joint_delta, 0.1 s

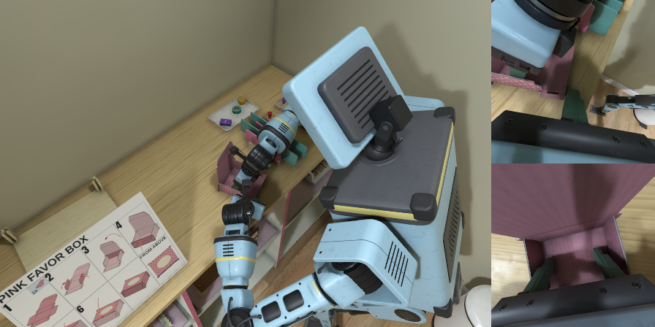R joints 105 15 -93 98 -128 82 84, 535 -5 837, 42 2 -91, 4 -100 0, 75. L joints 69 42 -55 118 -101 62 -28, 426 51 854, 4 -72 -69, -100 -6 0, 0. Torso joints 396. Base. Camera 144 628 1867, 31 -55 -78, -88 -47 -1

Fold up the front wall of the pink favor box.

R495500496494499495498501 L497488486495476504508500 B500500500
